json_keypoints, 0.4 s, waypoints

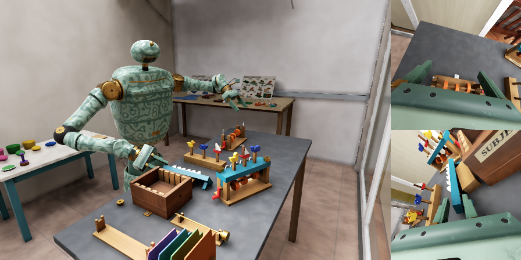R 555 -242 54, 79 49 -37, 20 -77 -60, 31. L 571 327 220, 70 11 -71, 17 -98 2, 110. Base. Camera 1288 -757 503, -68 67 -31, 71 70 -4
{"right": {"points": [460.3, -300.9, 98.6, 549.8, -222.2, 69.3, 559.7, -261.7, 38.4]}, "left": {"points": [487.7, 313.7, 304.9, 582.6, 262.5, 221.3, 560.3, 390.6, 218.7]}, "base": [0.0, 0.0, 0.000]}

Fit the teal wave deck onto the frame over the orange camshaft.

{"right": {"points": [474.8, -290.9, 91.0, 565.0, -212.7, 62.6, 574.6, -251.9, 31.3]}, "left": {"points": [487.1, 313.9, 304.4, 582.3, 262.5, 221.3, 560.1, 390.5, 218.3]}, "base": [0.0, 0.1, 0.000]}
